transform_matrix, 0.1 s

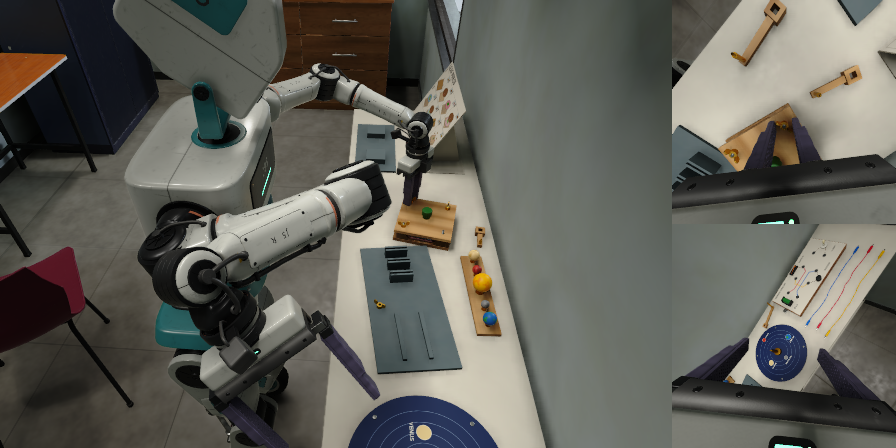R 312 -464 403, 55 -15 -82, -78 -42 -45, 128. L 487 429 60, 0 0 -100, 57 82 0, 31. Base. Camera 351 -745 986, -6 74 -67, 100 8 -1
right matrix: 0.277 -0.785 0.554 0.312 -0.894 -0.422 -0.151 -0.464 0.352 -0.454 -0.819 0.403; gripper: 0.128
left matrix: -0.822 0.570 -0.003 0.487 0.570 0.822 0.001 0.429 0.003 -0.001 -1.000 0.060; gripper: 0.031
base: 0.000 0.000 0.000

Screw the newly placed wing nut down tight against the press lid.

left matrix: -0.820 0.573 -0.003 0.487 0.573 0.820 0.001 0.429 0.003 -0.001 -1.000 0.060; gripper: 0.003
